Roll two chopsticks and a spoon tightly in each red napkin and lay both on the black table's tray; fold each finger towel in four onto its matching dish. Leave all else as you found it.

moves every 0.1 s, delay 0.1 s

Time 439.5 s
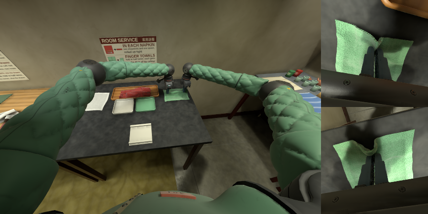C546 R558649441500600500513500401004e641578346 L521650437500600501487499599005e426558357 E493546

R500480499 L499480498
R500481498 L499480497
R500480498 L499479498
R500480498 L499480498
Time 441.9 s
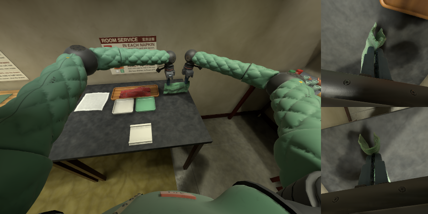C546 R558627440500600500513500401004e644568346 L521628435500600501487499599005e423545357 E493546

R499500498502500500500 L499500498501500500500
R500502496503500500500 L499502497503500500500
R500505495505501500500 L499505496506500501500
R500507494508501500500 L499507495508501501500
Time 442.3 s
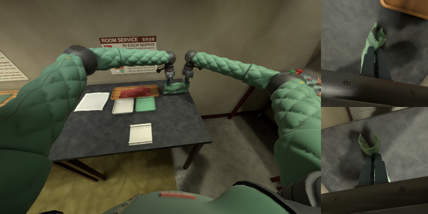C546 R558628440499600502513502401004e645568345 L521629435500600502487498599005e422545357 E493546

R501509491509501500500 L499508493509501501500
R501509489510501501500 L499509491509501501500
R500508488509501501500 L500508489509500501500
R501508487509501501500 L500507487509500501500
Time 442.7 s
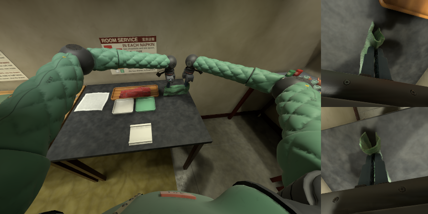C546 R559632437499599514511514402004e650570340 L521632433499599514489486598005e419544356 E493546

R501506486509500501500 L500505486508500501500
R501506485509500501500 L500506485508500501500e503500501
R501506486508500501500 L501506486508500501500e504499501
R501506486508500501500 L500506486509500501500
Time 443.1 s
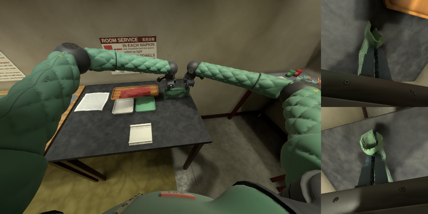C546 R559636432497597526511526404004e656573335 L522636428498597525489475596005e417542356 E493546

R501507486508500501500 L500507486508500501500
R501508486508500500500 L500507486507500501500
R501507487507500500500 L501507487507500501500
R501508487507500500500 L500508487507500501500
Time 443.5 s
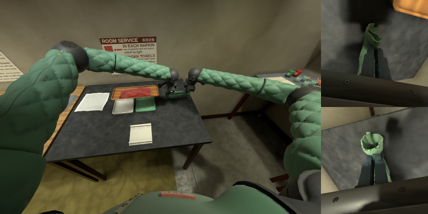C546 R560640427496593536510536407004e661575329 L522640423496593536489464593005e416541356 E493546

R501509487507500501500 L500509486507500501500
R501508487507500501500 L500508486507500501500
R501507487507500501500 L501508487507500501500
R501508487507500500500 L501508487507500501500e508506502
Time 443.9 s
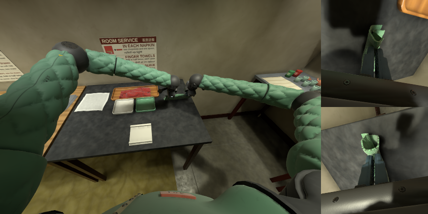C546 R560644422495589545510545411004e665577324 L522644418495589545490455589005e416541356 E493546

R501508488507500500500 L500508487507500501500e508507502
R501509487507500500500 L500508487507500501500e508507502
R501508487506500501500 L500509487506499501500
R501507487506500501500 L500508487505499501500
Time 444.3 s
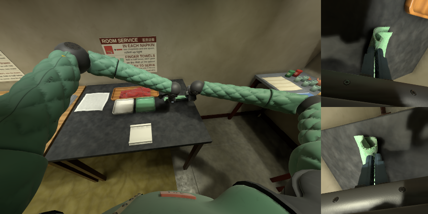C546 R561648417495585553510553416004e668579320 L523648413495585553491447584005e417542356 E493546

R501509487506500500500 L501508486505500501500
R501508487505500500500e503506494 L501508486505500501500
R501508486505500500500e503505494 L500508486505500501500
R501507486505500501500e503506493 L500507486505500500500
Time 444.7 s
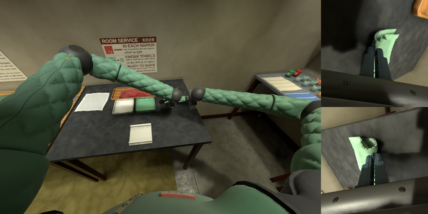C546 R561652412494580559509559420004e670581316 L524652408493581559491441580004e419545357 E493546

R501506487504500501500e502504495 L500505487504500500500
R501504488e502503496 L500504488503500500500
R501501490502500500500 L500503490
R500501492 L499501493
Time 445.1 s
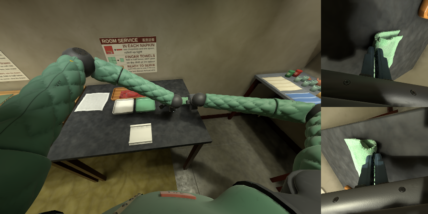C546 R562655407493577563509563423004e673582313 L524655403493577563491437577004e420547357 E493546

L499500496
hold
L499498499
hold
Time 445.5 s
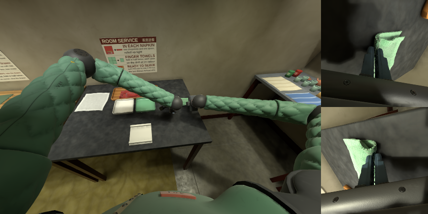C546 R562655405493577564509564424004e673582311 L524656401493577563491436577004e420548357 E493546

hold
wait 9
R500498499500501499510 L499498498501500501510
R500497498
L499497498
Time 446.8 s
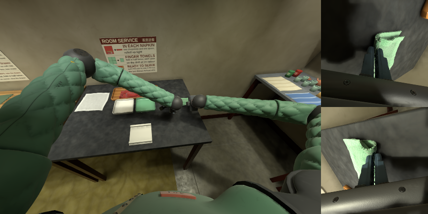C546 R562655405493577564509564424004e673582312 L524655401493577563491436576004e420548357 E493546

R499496498501500500505 L499496498501500500504
hold
L500497498
R499498499
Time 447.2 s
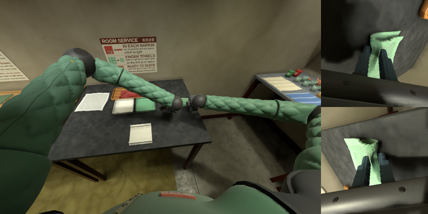C546 R562655405493577564508564424018e673582311 L524655401493576564492435576018e420547357 E493546

hold
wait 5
R500494495 L500495495
R500489490499500500504 L500490490499500500503
R500482485498500500500 L500483484498500500500e501491500
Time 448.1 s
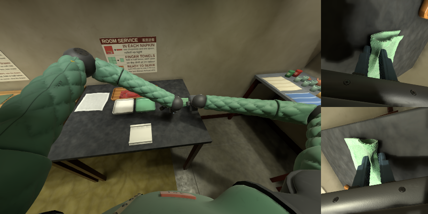C546 R562654404493577564508564424018e674582311 L524654400493576564492435576018e420547357 E493546

R499477482497500500507 L497479482497500499506e495488498
R499477486494504502500 L489476483494500499500e485486496
R497482492490508503500 L479476487491500499503e473486493
R495480500488510504500 L473473492489500498500e469482491
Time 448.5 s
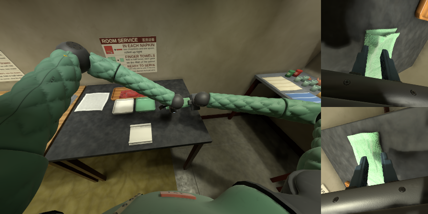C546 R562646399494580560506560421025e676578310 L523646394493579560492439579024e416540356 E493546

R494484501487511505505 L469477492489500498503e466484489
R494484503487511505500 L468478493489500499500
R493486503488511505503 L469480493489500499500
R493489504490513505500 L468482494491500499500
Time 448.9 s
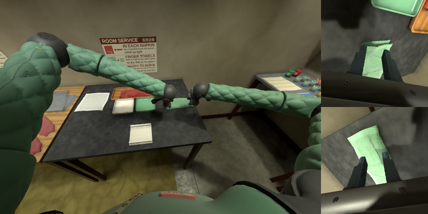C546 R561640399496589546490545411030e673576315 L512637391495588548490452587030e402533351 E493546

R493493504492515504500 L466484495493500499503
R493495503494515504500 L467488495494500500500e472494487
R493496504494515504505 L465490496494500500500e472494486
R492497505494515503500 L466491496494500499500e472496485
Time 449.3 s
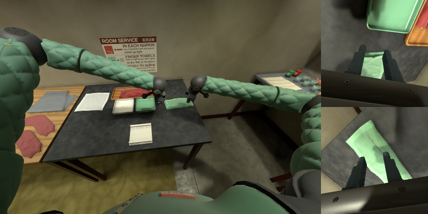C546 R558637401498594535469533411033e669577320 L498632389496593537490462592033e388528345 E493546

R492497505494515503500 L466491496494500499503e473499485
R491497505493516504500 L465491496494500499500e473499484
R492497505493516504505 L465491496494500500500
R492499505494515503500 L466492496494499500500
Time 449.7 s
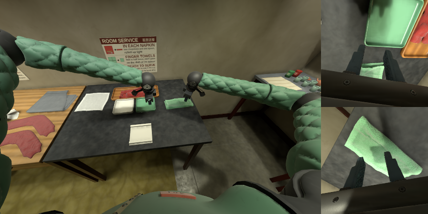C546 R555637404500596527449523417038e664579325 L484628388497596529490471595036e375526337 E493546

R492498505494515503500 L465491497494499500504
R492499504494515504500 L466493497494500499500
R491499505494516504504e485505513 L464494496494500499500e477502482
R491500504495516502500 L463495496495500499500e478501482
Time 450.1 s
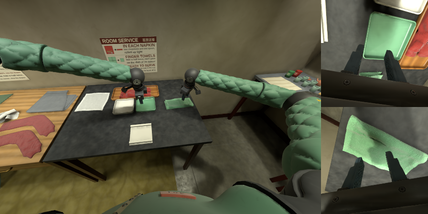C546 R552637406499598518431512429043e660581329 L471626387498598521489479597040e363525329 E493546

R492500504495517501500 L461494497495500500500
R491502503496516501500 L460496496495500500500
R492502503496516501505 L459497496495500500503
R491502503497516501500 L459498497495500499500e479506480
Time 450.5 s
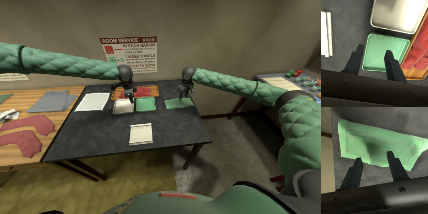C546 R549638408500599510416506447047e656582334 L455624386498599514489486598040e353525320 E493546

R492502504497517501500 L458498497495500499500e480505480
R492503503497517500500 L458498497495500500500e480506480
R492503503496516500503 L460499496496500500500e484508483
R492504502496515501500 L464500497496500500500e486508485
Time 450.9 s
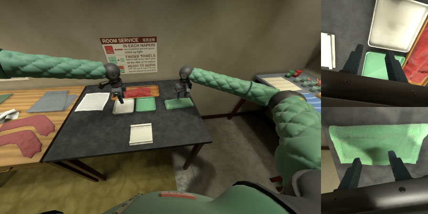C546 R546639410501600506405503468052e652585337 L439624385500600506489494599043e343526310 E493546

R494502502497513501500 L469499497496500500500e489506488
R496502501498510501500 L476498498497500500500e494504493
R497501500499507500500 L483498498
R499500500 L491499499499500500500
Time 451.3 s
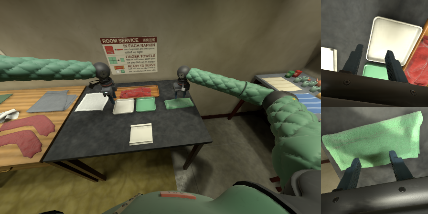C546 R544641411500600501401500486055e648587339 L426624384500600501489499599043e337528302 E493546

R500498500500501500500
hold
hold
L501498498
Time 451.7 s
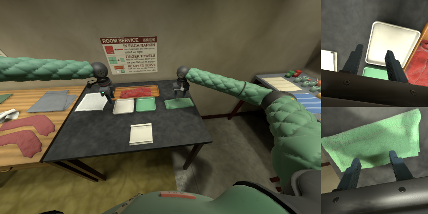C546 R543641411500600500401500489055e648587339 L423624384500600500489500599043e336528301 E493546

hold
hold
R501499498
hold
R501499499
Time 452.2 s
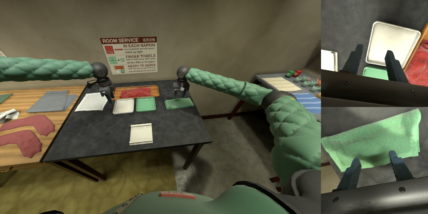C546 R543641411500600500401500489055e648587339 L423624384500600500489500599043e336528301 E493546

hold
hold
R500500499
R500503499
R500506500
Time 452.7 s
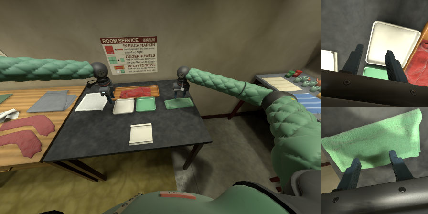C546 R544642411500600500401500489055e648588339 L423624384500600500489500599043e336528301 E493546

R501508500
R501510500
R501512500
R501513500
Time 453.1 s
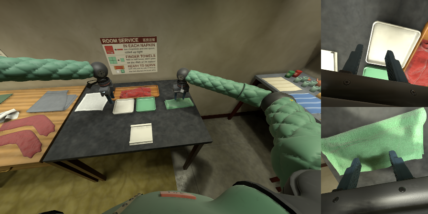C546 R544646412500600500401500489055e648589339 L423624384500600500489500599043e336528301 E493546

R501513500
R500513499500499501500
R500512499
R500511499e494504503
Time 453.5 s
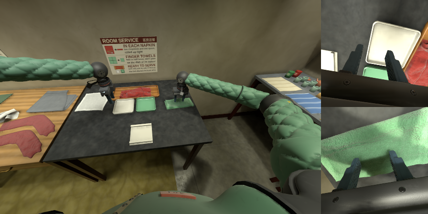C546 R544652412500600500401500488055e647592338 L423624384500600500489500599043e336528301 E493546

R500510499
R500507499
R500504499
hold
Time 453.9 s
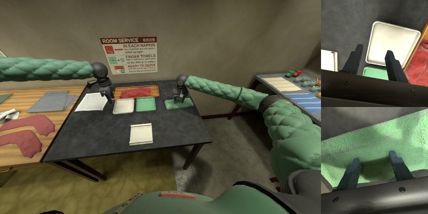C546 R544656412500600500401500488055e647593338 L423624384500600500489500599043e336528301 E493546

R501500499
hold
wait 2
R500500499
R500501499
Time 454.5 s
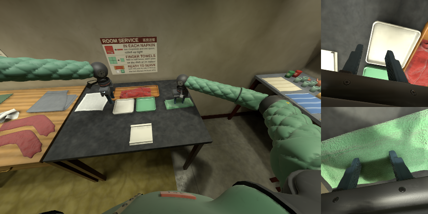C546 R544657412500600500401500488055e647593338 L423624384500600500489500599043e336528301 E493546

R500502499
R500502499
R500503499
R500503499500500500495
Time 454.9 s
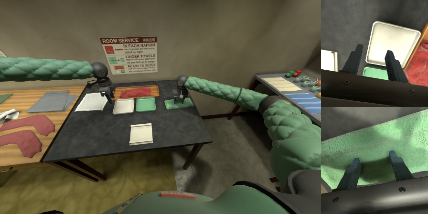C546 R544657412500600500401500488055e647593338 L423624384500600500489500599043e336528301 E493546

R500502499
R500502499500500500495
hold
R500502499500500500494
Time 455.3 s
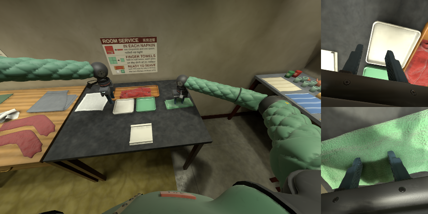C546 R544658412500600500401500488050e647594338 L423624384500600500489500599043e336528301 E493546

hold
R500502499500500500495
hold
R501502499500500500494
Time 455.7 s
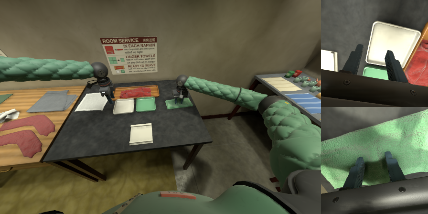C546 R544658412500600500401500488040e647594338 L423624384500600500489500599043e336528301 E493546

hold
R501502499500500500495
hold
R500502498500500500495
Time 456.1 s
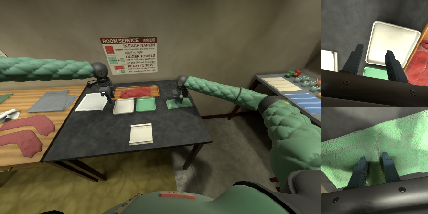C546 R544658412500600500401500488029e647594338 L423624384500600500489500599043e336528301 E493546

hold
R500502499500500500494
hold
R501502499500500500495
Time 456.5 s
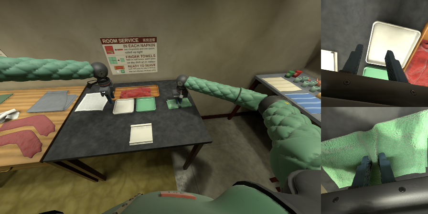C546 R544658412500600500401500488019e647594338 L423624384500600500489500599043e336528301 E493546

hold
R501502498500500500495
hold
R500502499500500500495
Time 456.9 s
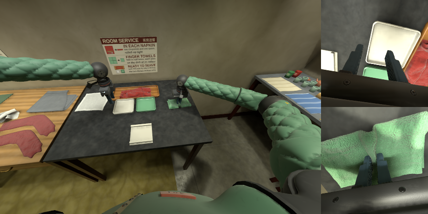C546 R544657412500600500401500488011e647594338 L423624384500600500489500599043e336528301 E493546

hold
R500503498
hold
hold
R500502499
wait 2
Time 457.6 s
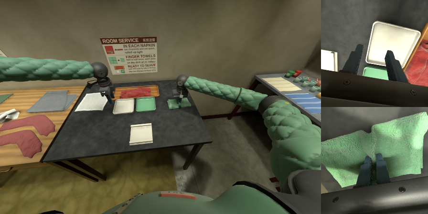C546 R544657412500600500401500488008e647594338 L423624384500600500489500599043e336528301 E493546

R500502498
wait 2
R500499498 L498499501
R500496498 L496499504
R500491499 L494498507
R500486499 L492498509
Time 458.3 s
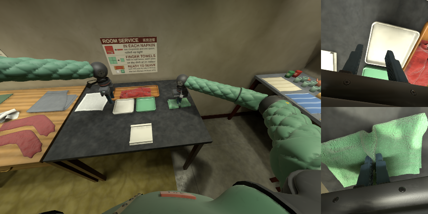C546 R544656412500600500401500488007e647593338 L422624385500600500489500599043e336528301 E493546

R500481499 L489498511
R500479499 L488499512
R499477499 L487499513
R499478499499500499500 L487499514e506502509
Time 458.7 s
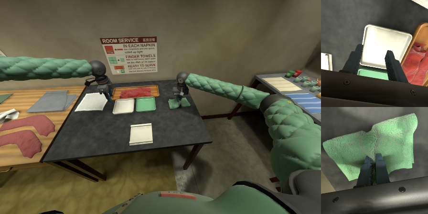C546 R544650412500600500401500488007e647591338 L418624389500600500489500599043e336529301 E493546

R498482499 L487498514
R497484499 L487498515
R496485499500501500500 L487500513
R496485499 L487500514
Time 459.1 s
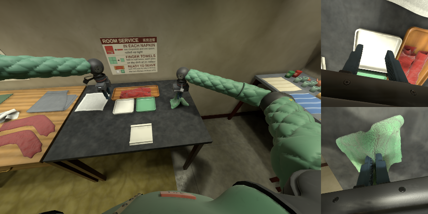C546 R543643412500600499401500488007e647589339 L413624396500600500489500599043e336530302 E493546

R496485499 L486499514
R495486499 L487499514
R495487499 L487500514e508502511
R494487499 L487500514500500501500
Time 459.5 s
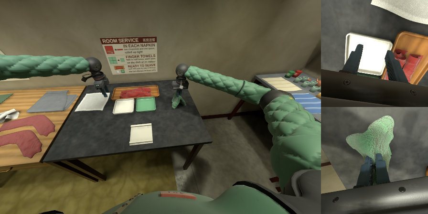C546 R541637412500600499401500489007e646587341 L407625402500600500489500599043e337531303 E493546

R494488499e491497508 L486499515
R492489499500501500500e491496508 L487499514
R489490499 L489500513
R486491498 L490500512
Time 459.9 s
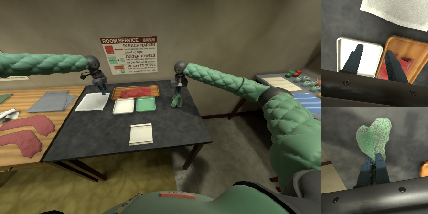C546 R538633412500600499401500489007e644585343 L402625408500600500489500599043e338531305 E493546

R483493498 L491500510
R481495498 L491499510
R481496498 L492499510
R480496498 L492499510
